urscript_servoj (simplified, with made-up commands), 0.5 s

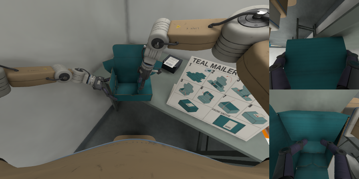R joints 101 0 -109 71 -64 19 -15, 438 -31 85, 0 20 -98, -100 0 0, 36, tips 0 -27 146, 0 25 146. L joints 80 40 -114 82 -14 34 -35, 437 116 41, 2 -84 -54, 100 0 2, 126, tips 0 87 137, 0 -78 142. Torso joints 520. Base. Head 0 55. Camera 93 2 528, 57 0 -82, 0 -100 0
right: servoj([1.7626, 0.0071, -1.8945, 1.2457, -1.1192, 0.3236, -0.2659])
right: rq_move(183)
right: set_thumb([0.000, -0.027, 0.146])
right: set_index([0.000, 0.025, 0.146])
left: servoj([1.3996, 0.6976, -1.9842, 1.4336, -0.2430, 0.5973, -0.6123])
left: rq_move(0)
left: set_thumb([0.000, 0.087, 0.137])
left: set_index([0.000, -0.078, 0.142])
set_torso([0.520])
set_base([0.000, 0.000, 0.0000])
set_head([-0.0011, 0.9606])

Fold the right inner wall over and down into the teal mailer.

right: servoj([1.7606, 0.0106, -1.8944, 1.2495, -1.1174, 0.3180, -0.2643])
right: rq_move(168)
right: set_thumb([0.000, -0.031, 0.147])
right: set_index([0.000, 0.028, 0.147])
left: servoj([1.4013, 0.6974, -1.9835, 1.4340, -0.2457, 0.5968, -0.6104])
left: set_thumb([0.000, 0.075, 0.142])
left: set_index([0.000, -0.058, 0.148])
set_base([0.000, 0.000, 0.0003])
